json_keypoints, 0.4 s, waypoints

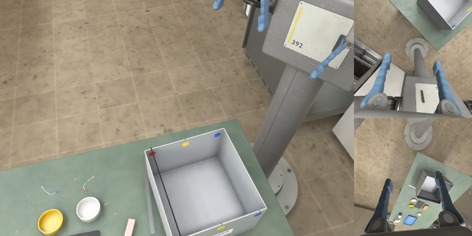R 290 -178 451, 0 0 -100, 7 100 0, 124. L 316 125 402, 0 0 -100, -7 -100 0, 124. Camera 919 102 894, -48 -36 -80, -62 79 1
{"right": {"points": [290.1, -178.1, 570.9, 285.1, -249.7, 450.8, 295.0, -106.0, 451.1]}, "left": {"points": [316.4, 125.2, 522.2, 311.6, 53.1, 402.3, 321.1, 196.8, 402.0]}}

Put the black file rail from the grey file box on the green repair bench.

{"right": {"points": [357.5, -173.1, 534.4, 336.4, -219.1, 412.5, 382.3, -119.2, 416.5]}}
